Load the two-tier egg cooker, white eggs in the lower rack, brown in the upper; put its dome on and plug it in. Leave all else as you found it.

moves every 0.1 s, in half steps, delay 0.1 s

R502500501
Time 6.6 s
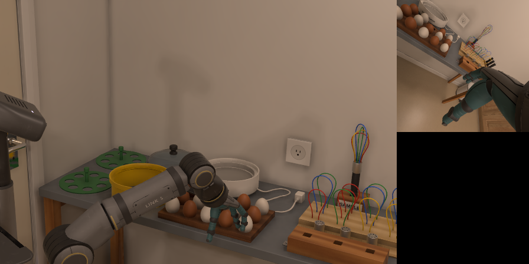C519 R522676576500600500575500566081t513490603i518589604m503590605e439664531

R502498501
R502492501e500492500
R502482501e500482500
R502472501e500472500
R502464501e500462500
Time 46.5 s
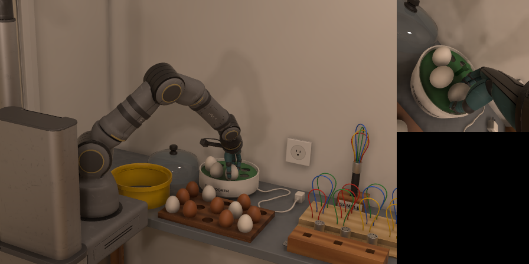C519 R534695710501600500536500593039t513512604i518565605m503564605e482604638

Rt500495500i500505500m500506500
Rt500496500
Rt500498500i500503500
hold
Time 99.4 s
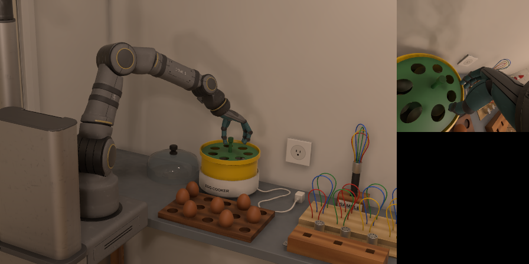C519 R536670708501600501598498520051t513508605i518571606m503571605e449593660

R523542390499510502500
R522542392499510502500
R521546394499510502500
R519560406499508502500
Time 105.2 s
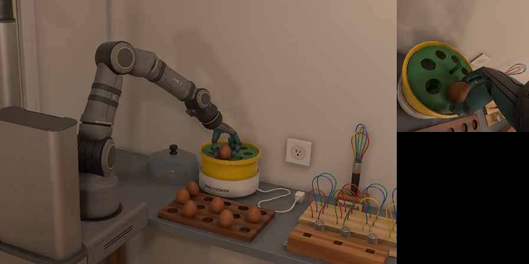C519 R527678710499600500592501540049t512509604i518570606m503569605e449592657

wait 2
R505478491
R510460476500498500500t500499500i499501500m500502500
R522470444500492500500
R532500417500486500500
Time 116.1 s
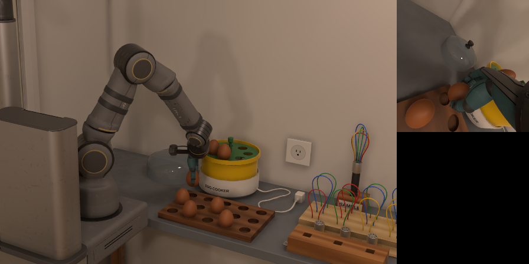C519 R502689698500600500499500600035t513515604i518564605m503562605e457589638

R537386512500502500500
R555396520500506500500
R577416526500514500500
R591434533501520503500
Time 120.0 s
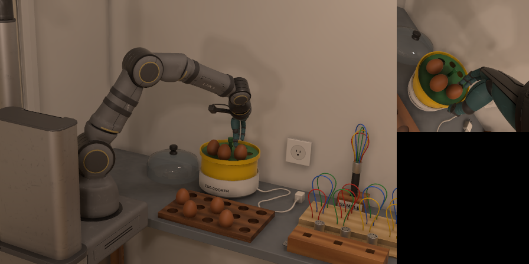C519 R534664700500600500525500597052t512507605i518572606m503572605e463591639

R450542388499510502500
R453558395499510502500
R457572405499510502500
R467590424
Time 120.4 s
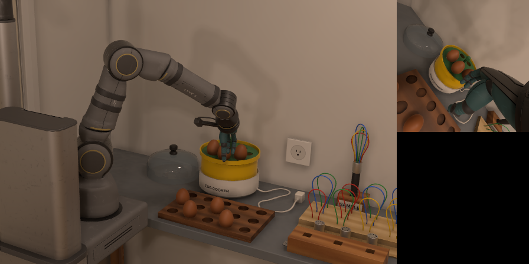C519 R525672680500600501531499595052t512507605i518572606m503572605e454587633

R475602444
R485596468
R494578486
R497546496
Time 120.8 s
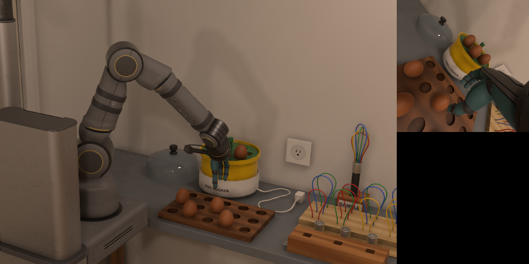C519 R521689671500600500533500594052t512507605i518572606m503572605e460589632

hold
hold
hold
hold
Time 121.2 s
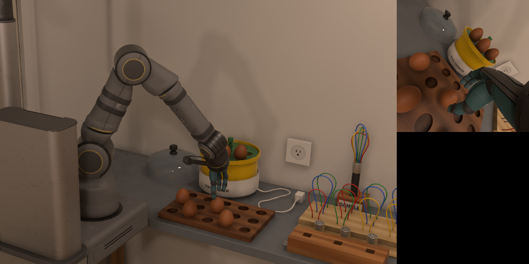C519 R521693670500600500533500594052t512507605i518572606m503572605e462590632

hold
hold
R503500504
hold
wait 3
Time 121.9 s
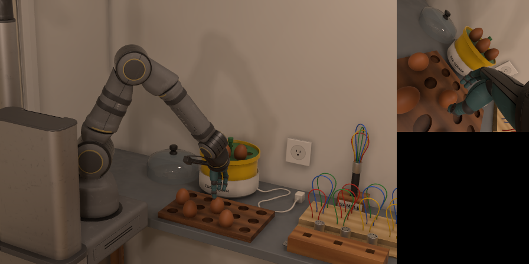C519 R521693671500600500533500594052t512507605i518572606m503572605e462590632

R503524499
R504548500t500503500i500498500m500497500
R504564500500502500500t500505500i500496500m500495500
R502558501i500496500
R500538500t500504500i500495500m500495500
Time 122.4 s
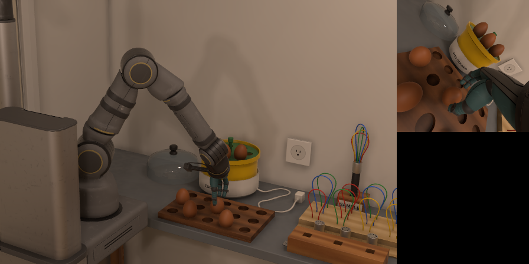C519 R521701671500600500534500594046t513510605i518569606m503568605e470594632

R500518500t500504500i500495500m500495500
Rt500504500i500495500m500495500
Rt500504500i500494500m500495500
Rt500499500i500499500m500495500
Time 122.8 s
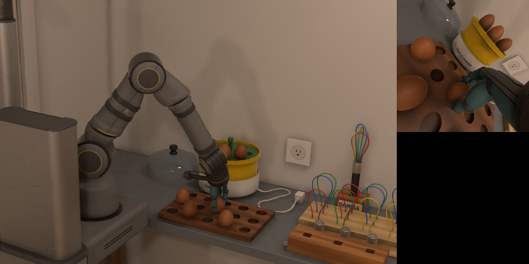C519 R521705670500600500534500594038t513513605i518565606m503563605e471595631

Rt500502500i500498500m500499500
Rt500507499i500496499m500499499
Rt501512498i499493499m501498499
Rt501512498
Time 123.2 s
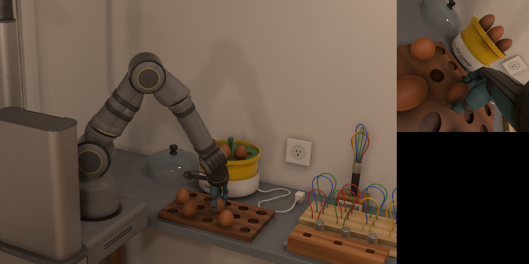C519 R521705671500600500534500594037t513513605i518564606m503562605e471595631

Rt501512498i499492499m500495499
R500500500m500495499
hold
hold
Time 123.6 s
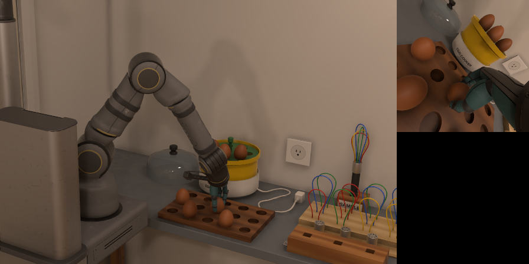C519 R521705670500600500534500594036t513514604i517563606m503562605e471595631

hold
R500472500
R501440503
R501402507
R500382513
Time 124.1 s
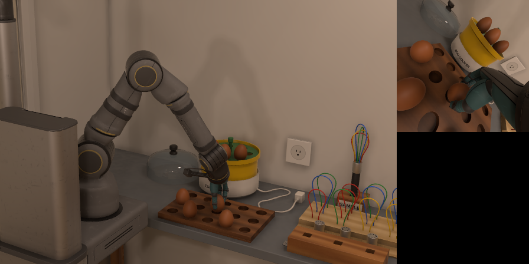C519 R521699671500600500534500594036t513514604i517563606m503561605e465591632

R500376531
R499380549500502500500
R499398572500512500500
R498416587500526500500
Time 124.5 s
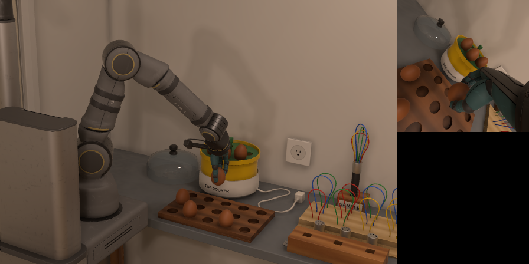C519 R521677676500600500535500594036t513514604i517563606m503561605e451587633

R498438605500536500500
R499450619500540500500
R499460628502538501500
R497466631502536501500
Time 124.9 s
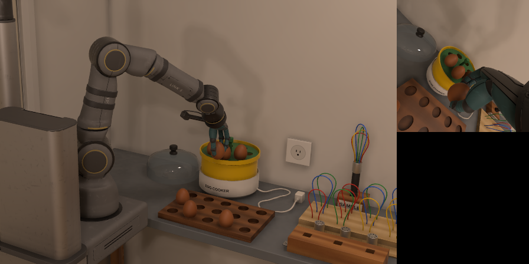C519 R521666695500600499553501585036t513514604i517563606m503561605e449586636

R497470631502536501500
R497472631501536498500
R497480623501534498500t499512498i500492498
R499492607501532498500
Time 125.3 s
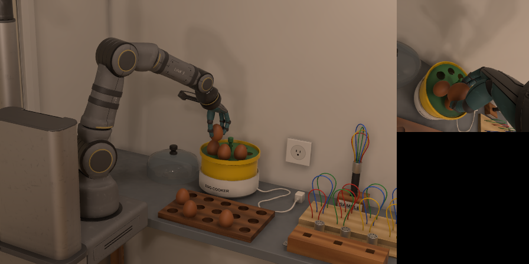C519 R520661719500600499570501571036t513514604i517563606m503561605e453589646

R500516574503522499500
R502536544
R502534519
R502518505500502500500
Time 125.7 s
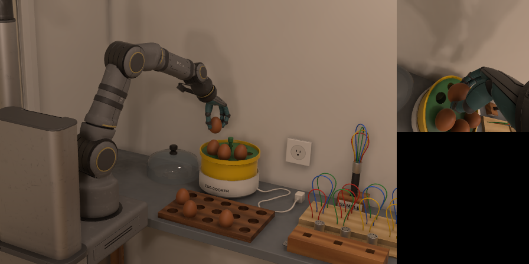C519 R520664732500600500578500563036t511514604i518563605m503561605e456593654

Rt502512498
R501500498500500500500
hold
hold
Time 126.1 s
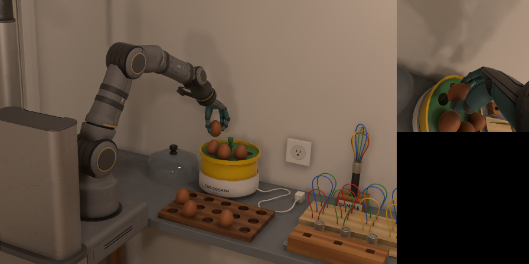C519 R520665732500600500578500562036t512514604i518563605m503561605e456593654

R502522501
R504544502
R504558502499500502500
R504552502
